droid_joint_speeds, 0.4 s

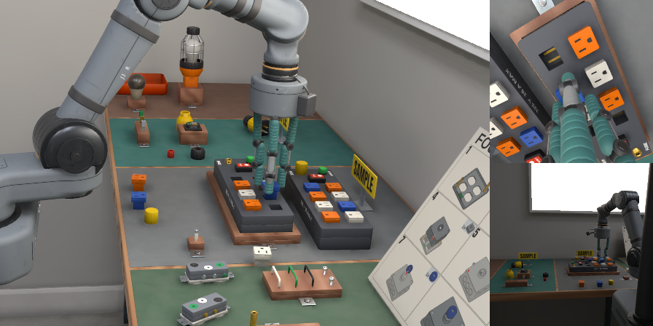R joints -13 1 22 90 -23 81 64, 575 109 901, 0 0 -100, -97 -25 0, 32. Torso joints 621. Base. Camera 229 -1182 1425, 21 91 -34, 98 -20 7

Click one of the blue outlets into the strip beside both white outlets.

[-0.01, 0.01, 0.03, 0.11, 0.06, -0.17, 0.06, 0.84, 0.000, 0.000, 0.000, 0.000]
